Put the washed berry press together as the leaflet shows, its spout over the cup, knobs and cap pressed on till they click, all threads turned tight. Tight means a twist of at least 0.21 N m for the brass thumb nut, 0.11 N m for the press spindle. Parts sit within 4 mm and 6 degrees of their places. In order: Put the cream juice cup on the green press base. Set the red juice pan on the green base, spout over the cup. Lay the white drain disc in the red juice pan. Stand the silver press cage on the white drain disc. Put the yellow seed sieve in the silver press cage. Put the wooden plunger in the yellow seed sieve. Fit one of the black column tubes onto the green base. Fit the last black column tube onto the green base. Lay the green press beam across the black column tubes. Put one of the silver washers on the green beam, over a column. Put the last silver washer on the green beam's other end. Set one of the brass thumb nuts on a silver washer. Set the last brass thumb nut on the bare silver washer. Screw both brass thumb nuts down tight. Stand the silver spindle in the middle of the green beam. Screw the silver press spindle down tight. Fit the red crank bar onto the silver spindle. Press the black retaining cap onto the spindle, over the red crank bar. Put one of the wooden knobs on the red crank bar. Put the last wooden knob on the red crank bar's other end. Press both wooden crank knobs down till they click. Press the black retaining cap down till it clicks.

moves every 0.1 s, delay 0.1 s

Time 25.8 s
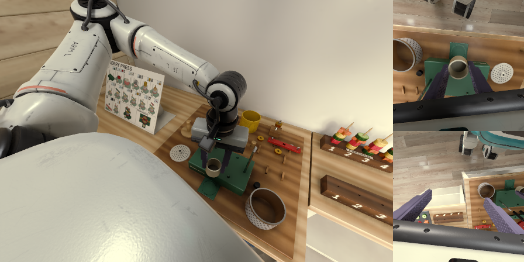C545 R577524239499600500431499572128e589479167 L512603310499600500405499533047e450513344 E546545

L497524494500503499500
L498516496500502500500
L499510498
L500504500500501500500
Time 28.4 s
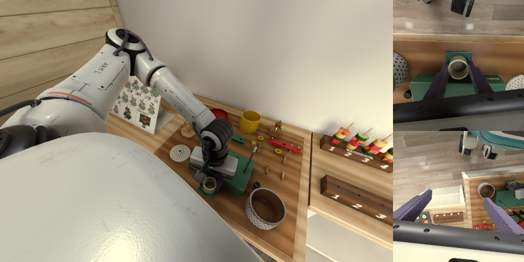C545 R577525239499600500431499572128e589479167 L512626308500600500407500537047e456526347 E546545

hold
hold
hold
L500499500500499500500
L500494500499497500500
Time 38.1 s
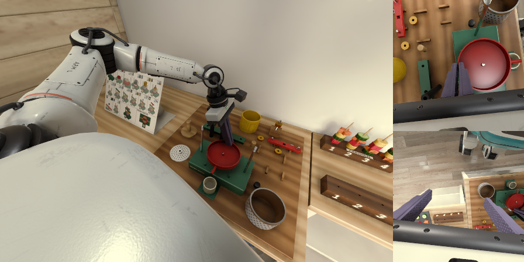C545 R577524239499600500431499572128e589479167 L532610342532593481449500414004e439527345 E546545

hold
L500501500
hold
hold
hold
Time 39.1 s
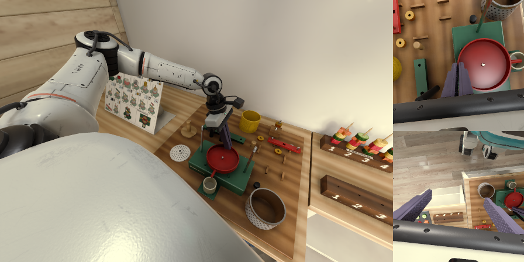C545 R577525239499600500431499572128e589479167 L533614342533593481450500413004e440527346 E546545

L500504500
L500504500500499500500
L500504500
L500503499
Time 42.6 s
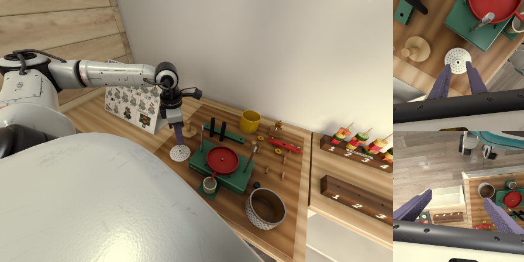C545 R577524239499600500431499572128e589479167 L482613348504600500523499403037e408533332 E546545

L497525500499494503500
L498516500499496501500
L499509500500498500500
hold
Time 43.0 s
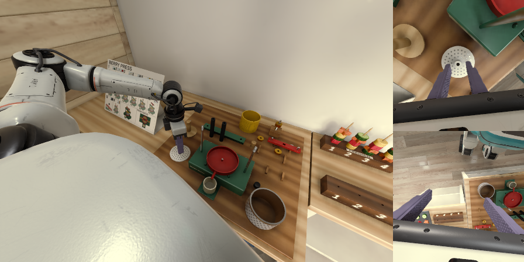C545 R577525239499600500431499572128e589479167 L480624348500600500532499405037e410533334 E546545

hold
hold
hold
L500503501
L500507501
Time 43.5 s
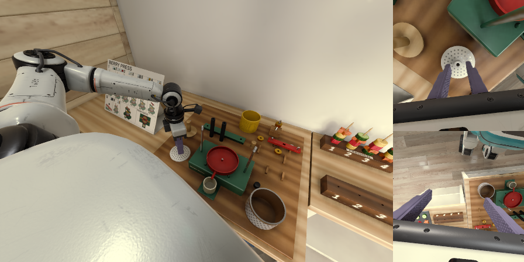C545 R577525239499600500431499572128e589479168 L481624349501600500532500405037e410533334 E546545

L500512501
L501514501e504504504
L500510500e503503503
L500506499500499500500e502501502
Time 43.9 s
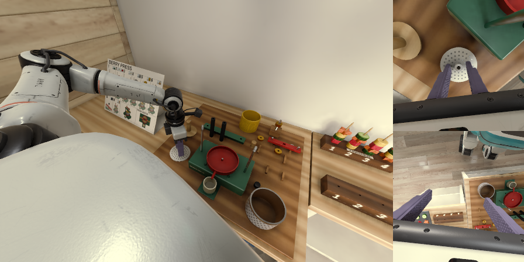C545 R577524239499600500431499572128e589478168 L481629349500600500532500405037e412534335 E546545

L500503500e501500502
Le500501501
hold
L500500500500500500475
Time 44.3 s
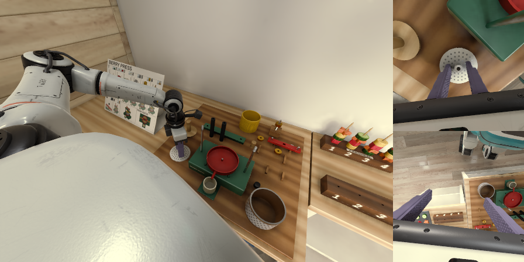C545 R577524239499600500431499572128e589479168 L481630349500600500533500405037e412534335 E546545

hold
hold
hold
hold
hold
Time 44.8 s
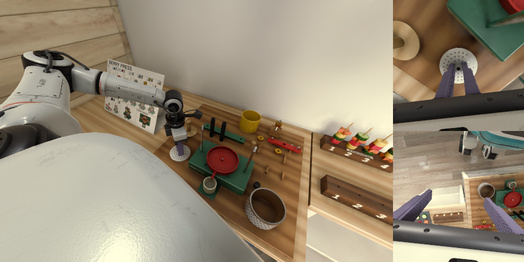C545 R577524239499600500431499572128e589479168 L481630349500600500533500405019e412534335 E546545

L500500500500500500492
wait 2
R498505503500502501493 L500493500500501500500
R496513507499505501500 L501484499
R493523512498509502500 L502470499500501500500
R491533518497512503500e502498517 L503458499
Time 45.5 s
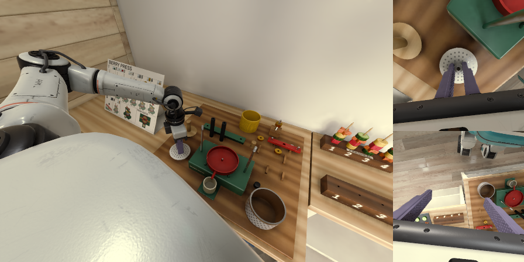C545 R575530242497600498437500578121e590479170 L481623349501600500531500405019e410534334 E546545

R489539522497514504500e502498521 L504451498500502501500
R487542523498516505500e504500524 L504447498500503501500
R487543524498516505500e505502525 L505446498
R487543524498516505500e505504527 L505447498499502500500
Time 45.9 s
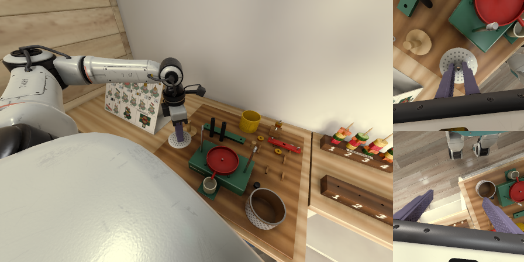C545 R571546250491599495454500589121e591478178 L483603348500600501529500404019e409532333 E546545

R487543525499517505500e505507527 L508447497
R487543525500517506500e505508527 L512448495500502501500
R487542524500516506500e505510528 L519453492500503501500
R487542525500516505500e504512529 L527460488
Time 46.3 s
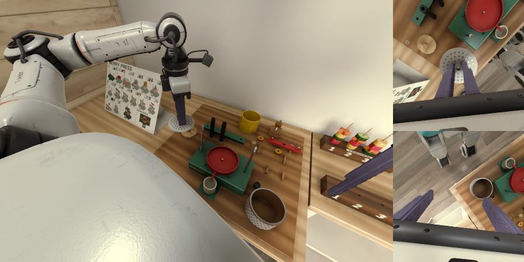C545 R564568263481598496481500598121e593482195 L489577345500600500525500403019e415524336 E546545

R487543526500517505500e504514529 L535474484500502500500
R487542527501517506500e504516528 L542488482500502500500
R487542527501516506500e503517528 L546502480499502500500
R487541527501516506500e502519528 L547514480499502499500
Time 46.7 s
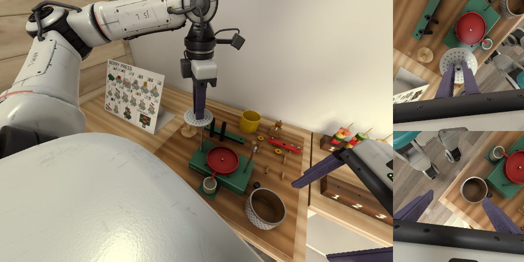C545 R559585273473596501504501600121e594487205 L504570339499600500523500403019e428516340 E546545

R488540527502516505500 L545523481500502499500
R489538526502515505500 L540529483500502499500
R490532521502513504500 L527537488500502499500
R493526516502511503500 L514545494500502499500
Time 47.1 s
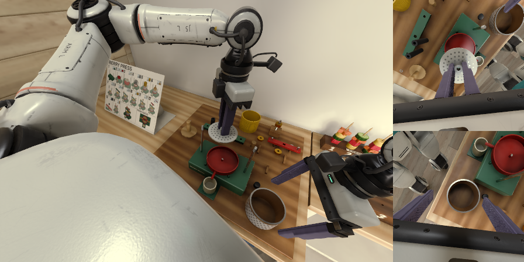C545 R554603284467594508527501596121e595496218 L522580330499600500519500402019e447513344 E546545

R495517511502507502500 L505549498500502498500
R498510506501504501500 L501550500500502499500
R500505502 L500543500
L500535500500501499500
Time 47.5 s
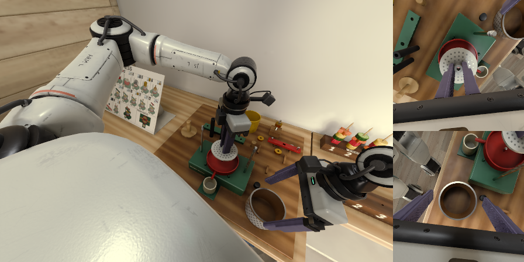C545 R552610288465593513536500593121e595502223 L525604329499600500516500401019e453522346 E546545

L499523500500501499500
L499513501
L500506501
L500502500
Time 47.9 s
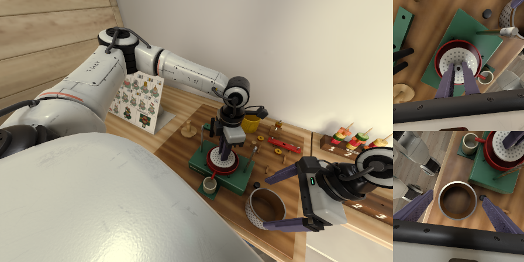C545 R552610288465593513536500593121e595502223 L524611329500600500516500401019e453526347 E546545

hold
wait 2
L500502500
L501504500
L501505500
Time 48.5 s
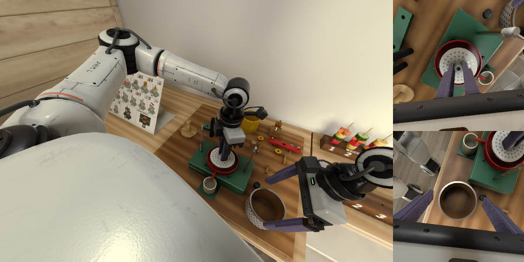C545 R552610288465593513536500593121e595502223 L524611329500600500516500401019e453526347 E546545

L500505500501501500500
L500505500
L500505500500500500500
L500506500
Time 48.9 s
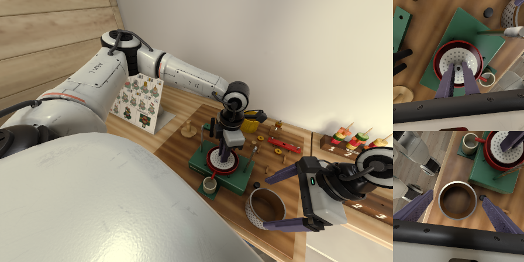C545 R552610288465593513536500593121e595502223 L525614329500600500515500401019e454527347 E546545

L500506500
L500505500
L500504500
L500503500
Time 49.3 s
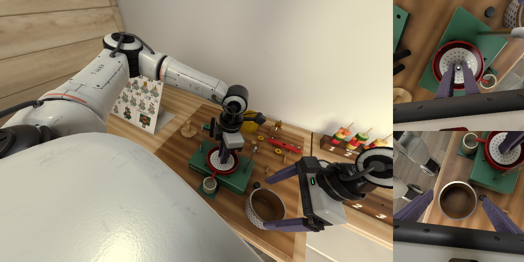C545 R552610288465593513536500593121e595502223 L525617329500600500515500401019e455528347 E546545

L500501500
hold
hold
L500500500500500500511
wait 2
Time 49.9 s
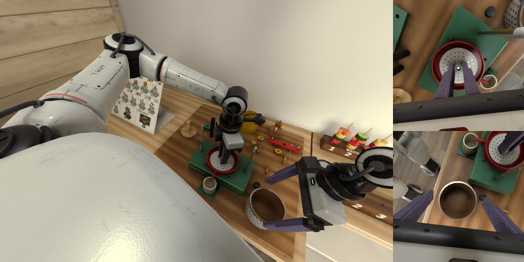C545 R552610288465593513536500593121e595502223 L525617329500600500515500401029e455528347 E546545

hold
R500503500 L500497500500499500500
R500508500 L500491500500497500500
R500513500 L500485501500496500500
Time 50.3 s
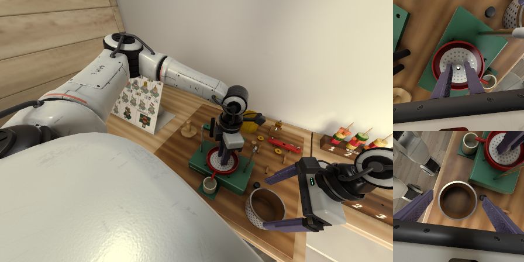C545 R552611288465593513536500593121e595502223 L525616329500600500516500401030e455528347 E546545

R500518500 L500481503500494500500
R500518501 L498479512500492500500e492490499
R500513501 L495478524500489500500e489488498
R501507500501500500500 L492477533500486501500e486491498
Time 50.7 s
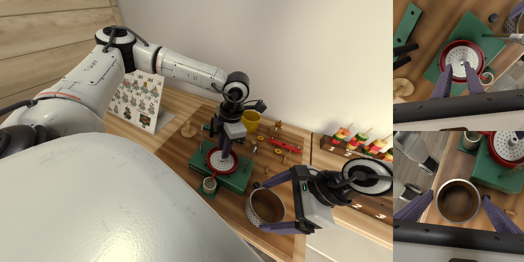C545 R552619288465593513536500593121e596507226 L524606335500600500529500404030e451523346 E546545

R500503499 L491475539500485500500
L492474540500485500500
L491473538500485501500
L493475533501487501500
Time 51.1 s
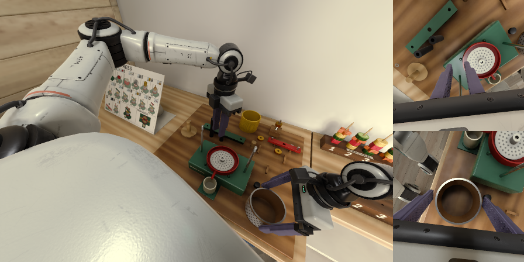C545 R552619288465593514536499593121e596507226 L520594352500600499551499414030e445521346 E546545

L495479526501489500500
L496484519500492500500
L497489512500495500500
L499495506501497500500
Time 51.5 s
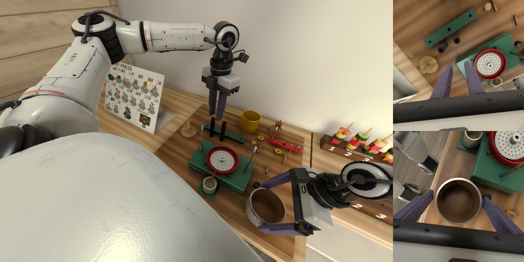C545 R552619288465593514536500593121e596507226 L518586361500600499562499421030e444519345 E546545

L500498502
hold
hold
R500500500500500500476
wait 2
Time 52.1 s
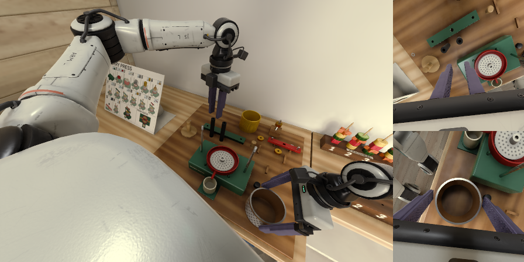C545 R552619288465593514536500593121e596507226 L518586362500600500563500422030e444519345 E546545

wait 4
R500500500500500500493
hold
hold
R500493501500501500500
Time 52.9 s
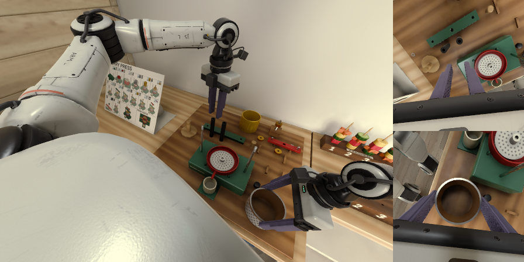C545 R552619288465593514536500593103e596507226 L518586362500600500563500422030e444519345 E546545

R500485501500502500500
R499471503500503500500
R498458504500504500500
R497450505500506500500
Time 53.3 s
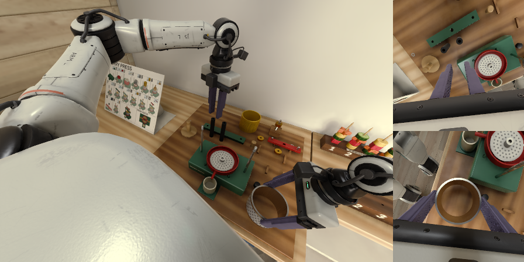C545 R552612289466593515539500592103e595503223 L518586362500600500563500422030e444519345 E546545

R497448505500506500500
R496448506500506501500e490473485
R495448508500506501500
R492449512500506500500
